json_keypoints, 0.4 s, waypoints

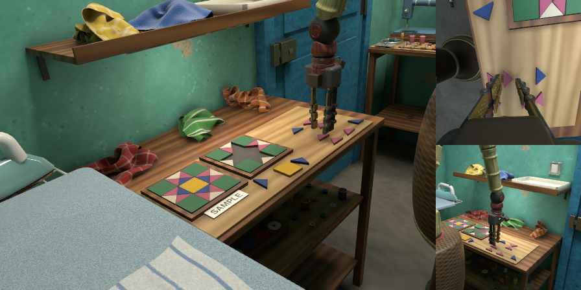R 495 16 816, 0 0 -100, 100 5 0, 35. Camera -150 893 1273, 72 -54 -43, -63 -77 -9
{"arm": {"points": [495.2, 16.3, 936.3, 467.4, 14.9, 816.3, 522.7, 17.9, 816.3]}}

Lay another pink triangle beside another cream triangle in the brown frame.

{"arm": {"points": [495.3, 15.9, 913.2, 467.5, 14.6, 793.2, 522.8, 17.7, 793.1]}}
